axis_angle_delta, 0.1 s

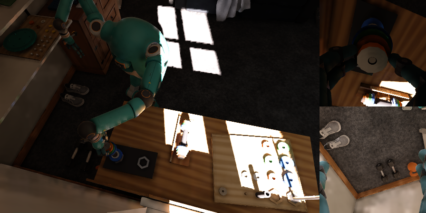R 225 -435 190, 0 -1 -100, 0 100 -1, 126, tips 0 -75 146, 12 74 147, -12 74 147. L 645 307 272, -2 1 -100, -79 -61 1, 45, tips 0 32 146, 12 -30 146, -12 -30 147. Base. Camera 686 719 1181, -37 -30 -88, -57 82 -4

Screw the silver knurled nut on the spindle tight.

right position: 0.0 0.0 0.0; thumb: 0.0 0.0 0.0; index: 0.0 0.0 0.0; middle: 0.0 0.0 0.0
left position: 0.0 0.0 0.0; rotation: 0.02 -0.01 1.00 26.5; gripper: 4.5; thumb: 0.0 0.0 0.0; index: 0.0 0.0 0.0; middle: 0.0 0.0 0.0
base: 0.0 0.0 0.0
